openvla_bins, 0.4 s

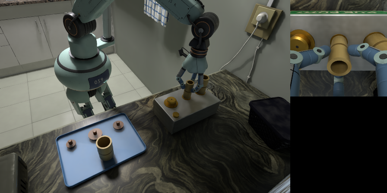R 186 -43 734, -4 74 67, 100 4 2, 31, tips 0 -23 146, 22 12 146, -20 12 146. Camera 1453, 3 -75 -67

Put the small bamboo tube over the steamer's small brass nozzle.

127 109 110 128 128 128 133 128 111 129 141 136 129 113 137 128
